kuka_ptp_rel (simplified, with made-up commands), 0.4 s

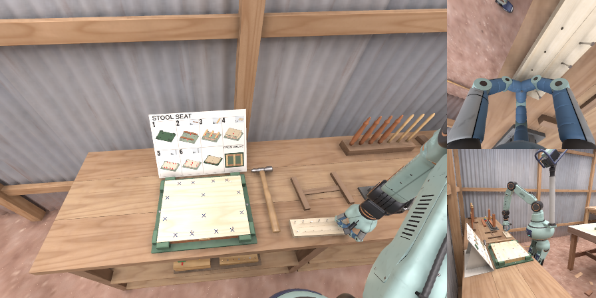R joints 45 44 120 16 12 -59, 278 -292 803, 0 0 -100, 100 -2 0, 0, tips 0 -6 131, 6 3 132, -6 3 132. Torso joints 313. Base. Head -5 48. Camera 48 203 1564, 67 -6 -74, -9 -100 0

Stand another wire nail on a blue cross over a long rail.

PTP_REL {A1 0.24, A2 -5.61, A3 1.55, A4 -3.74, A5 3.95, A6 3.62}
GRIP(16.8)
